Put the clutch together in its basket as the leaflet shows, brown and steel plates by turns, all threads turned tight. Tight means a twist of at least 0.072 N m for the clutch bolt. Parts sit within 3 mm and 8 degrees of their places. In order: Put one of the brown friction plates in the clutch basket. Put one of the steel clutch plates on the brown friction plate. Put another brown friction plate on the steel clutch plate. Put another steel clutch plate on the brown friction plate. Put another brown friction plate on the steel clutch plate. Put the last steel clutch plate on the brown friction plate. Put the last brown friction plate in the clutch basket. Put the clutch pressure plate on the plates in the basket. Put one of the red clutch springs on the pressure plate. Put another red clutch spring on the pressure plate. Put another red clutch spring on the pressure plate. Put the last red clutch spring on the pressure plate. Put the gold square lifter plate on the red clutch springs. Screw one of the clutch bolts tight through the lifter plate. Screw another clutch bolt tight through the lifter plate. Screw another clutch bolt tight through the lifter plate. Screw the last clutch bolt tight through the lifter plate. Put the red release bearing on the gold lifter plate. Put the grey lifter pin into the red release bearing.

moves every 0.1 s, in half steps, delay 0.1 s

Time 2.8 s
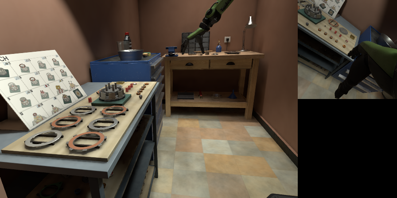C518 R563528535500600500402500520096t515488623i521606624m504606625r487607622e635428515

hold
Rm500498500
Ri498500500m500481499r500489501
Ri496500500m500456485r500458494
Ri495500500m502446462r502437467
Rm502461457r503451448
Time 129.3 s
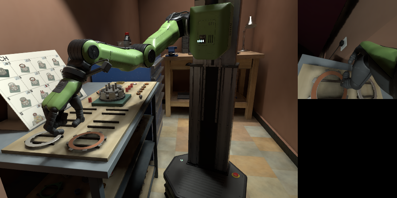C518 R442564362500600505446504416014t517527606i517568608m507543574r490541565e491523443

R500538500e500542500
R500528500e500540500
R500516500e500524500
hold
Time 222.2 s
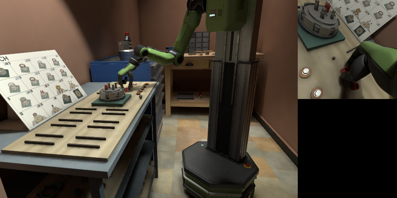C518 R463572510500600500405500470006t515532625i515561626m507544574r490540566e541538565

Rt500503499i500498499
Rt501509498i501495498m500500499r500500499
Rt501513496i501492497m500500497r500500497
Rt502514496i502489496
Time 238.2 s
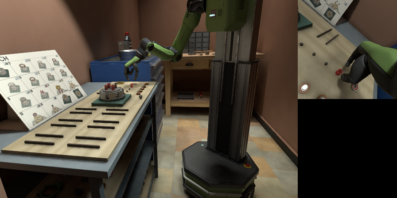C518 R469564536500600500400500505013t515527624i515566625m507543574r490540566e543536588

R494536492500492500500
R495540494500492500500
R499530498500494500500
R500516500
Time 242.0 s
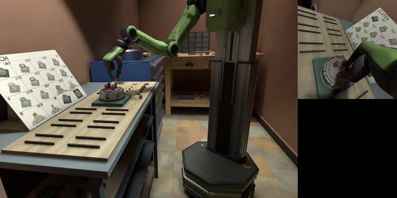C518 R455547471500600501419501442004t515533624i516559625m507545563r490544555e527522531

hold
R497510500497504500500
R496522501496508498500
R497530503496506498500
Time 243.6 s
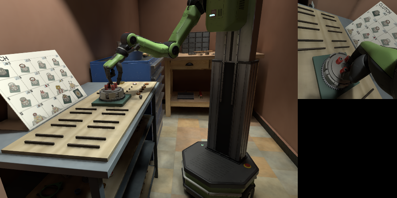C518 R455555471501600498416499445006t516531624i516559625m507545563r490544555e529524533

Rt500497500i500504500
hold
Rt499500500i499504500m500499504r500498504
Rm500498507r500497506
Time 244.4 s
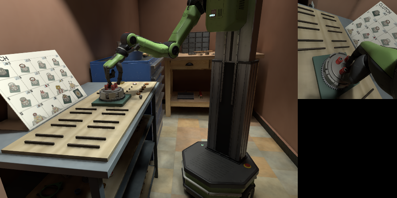C518 R455555471501600498416499445012t515528624i515566625m507543570r490540563e529524533

R502462499501496502500r500500501
R502470499501496502500m500500502
R500482500
R500494500
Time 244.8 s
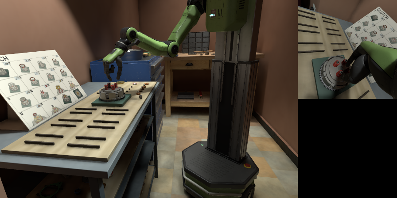C518 R455548471500600500418499443012t515528624i515566625m506544573r490540566e527522531

hold
hold
B496500498
B483500495
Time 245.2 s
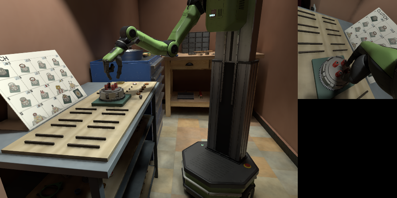C518 R455548471500600500418500443012t515528624i515566625m506544574r490540566e527522531

B467500490
B456501486
B452501484
B455501486
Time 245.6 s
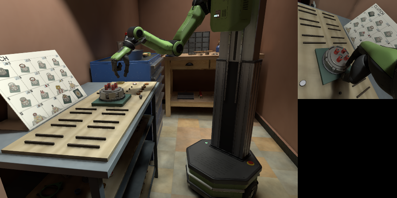C518 R464547485500600500417500445012t515528624i515566625m506544574r490540566e536522541

B467500491
B484500496
hold
hold
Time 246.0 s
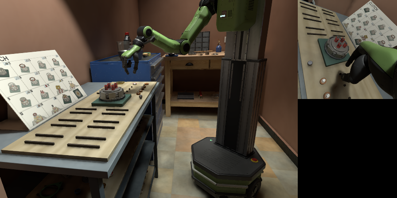C518 R473547497499600500415499447012t515528624i515566625m506544574r490540566e548522552

hold
hold
hold
hold
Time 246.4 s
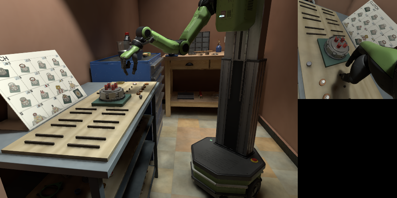C518 R472547496500600500415500447012t515528624i515566625m506544574r490540566e547522552

hold
hold
hold
R492504525500508500500t500497500i500503500
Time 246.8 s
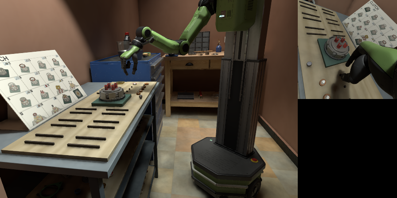C518 R472548496500600500415500447012t515528624i515566625m506544574r490540566e547522552

R480510551500516500500t500488500i500512500
R470516576500524500500t501482500i500518500
R463518589500528500500
R462518595501530502500t500492500
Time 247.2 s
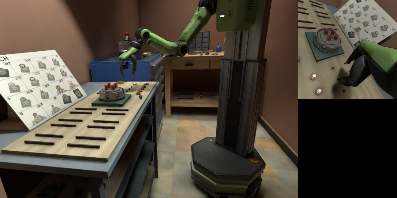C518 R467550508499600500409500459033t515514624i515581625m506544574r490540566e546524558

R464520596501532502500
R462520598501532502500
R461518596501532502500
R461520596501532502500
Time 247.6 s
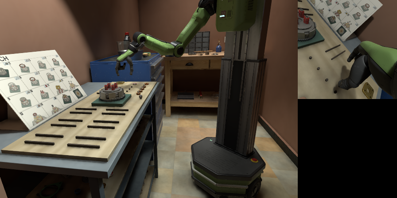C518 R459554529499600501402499481040t515509624i515584625m506544574r490540566e544525571

R462520598501532502500
R462518598501532502500
R462520598501530502500
R462524595501530502500
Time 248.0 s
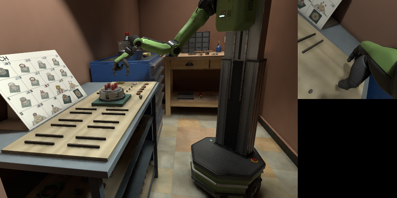C518 R450559552498600501400498508040t515509624i515584625m506544574r490540566e540523585

R466528587501526502500
R478532561501516502500
R490534532500506500500
R498522513
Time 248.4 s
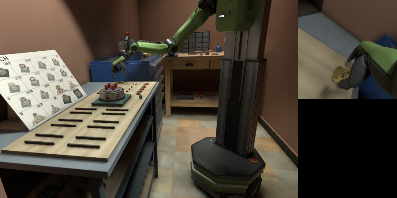C518 R445565565498600502402498521040t515509624i515585625m506544574r490540566e538521589

hold
hold
hold
R500518506
R501536510500498500500
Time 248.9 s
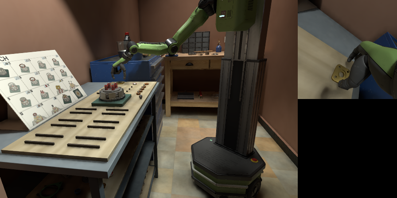C518 R445567566498600502402498521040t515509624i515585625m506544574r490540566e538521590

R502538506500496500500
R503528503
R501514502
hold
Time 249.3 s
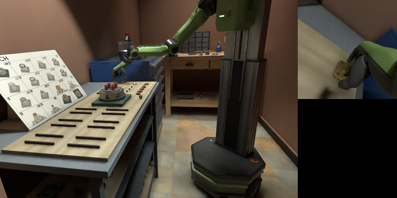C518 R445574567498600502402498519040t515509624i515584625m506544574r490540566e539522590

hold
Rt501499500
Rt501504500i500495500
Rt501505500i500494500
R501504502i500494500
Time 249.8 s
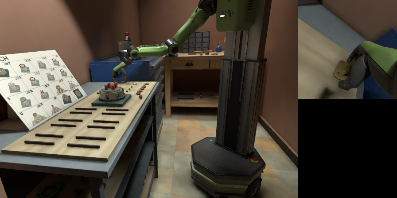C518 R445574567498600502402498519040t514509624i515583625m506544574r490540566e539522589

Rt501505500i500495500
Ri500495500
Ri500495500
Ri500497500
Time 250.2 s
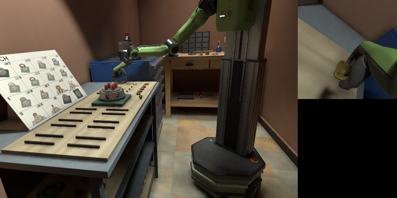C518 R445574567498600502402498519035t513510624i515576625m506544574r490540566e539522589

Rt502513500i501490499m500500498r500500498
Rt503521498i502483497m500500497r500500497
Rt503523497i502482496m500500497r500500497
Rt503525496i502481495m500500497r500500497
Rt503524497i502481496m500500497r500500497
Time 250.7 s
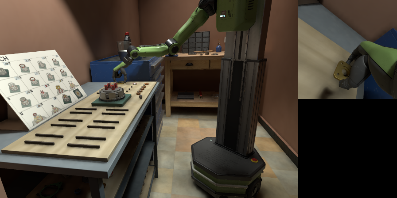C518 R445574567498600502402498519033t513510624i516574625m506544571r490540562e539522589

Rm500500497r500500497
Rm500500497r500501497
R498502504
R498488504500502503500m500500497r500501498
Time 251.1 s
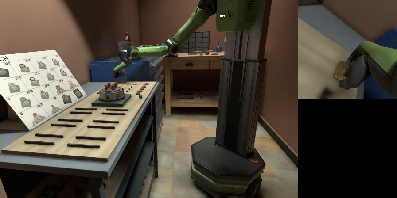C518 R445574567499600502402498519033t513510624i516574625m506544567r490541559e538522589

R498470504500504503500
R500440503501508502500t503524496m500500497r500501498
R501416502500510500500
R502404499500512500500m500501499r500501499
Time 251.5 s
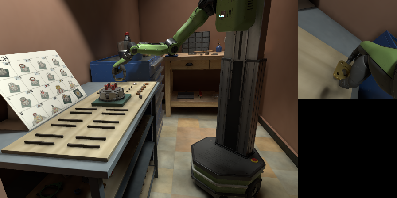C518 R445566567498600502403497523033t515512624i516575626m506544564r490542556e538522591

R502408499500510500500
R500426500500508500500
R500450500
R500474500502502499500t501522497i502479495
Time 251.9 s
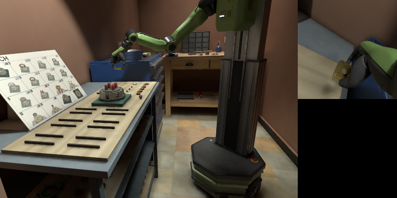C518 R445548567497600502405497530033t515512624i516575626m506545563r490543556e535518592

R500492500
hold
hold
B500500501
B504500507
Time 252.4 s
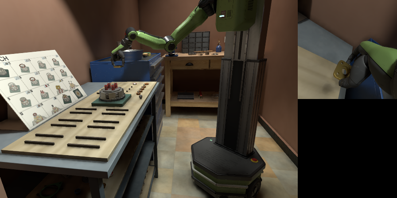C518 R445546567498600502405498530033t515512624i516575626m506545563r490543556e534517591

B510500520
R499500496500500500500 B517501536
R496502493 B523501550
B528502559
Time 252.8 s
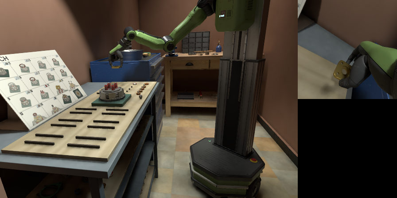C518 R442546555498600502403497525033t514512624i516575626m506545563r490543556e529517583

R500500497 B531502567
B534502571
B535502572
R500500497 B534502572
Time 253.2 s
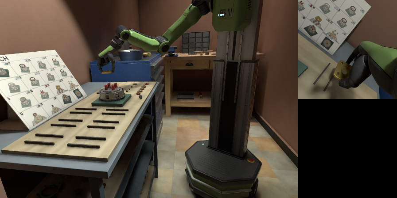C518 R437546508498600501400498506033t514512624i516575626m506545563r490543556e517517553

B531502568
B528502560
B524502549
B518501535
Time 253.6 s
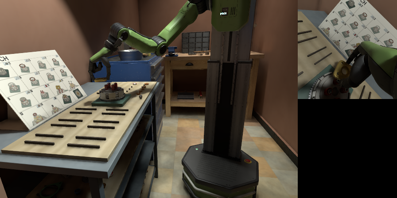C518 R441546458498600501401498485033t514512624i516575626m506545563r490543556e511517520

R501498504 B511501520
B504501508
R500496506
hold
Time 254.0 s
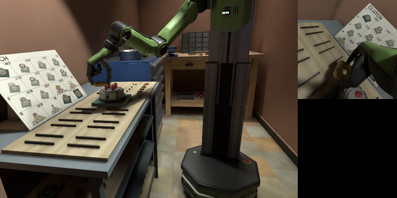C518 R445546441497600501403498478033t514512624i516575626m506545563r490543556e510517507

hold
R500502497
hold
hold
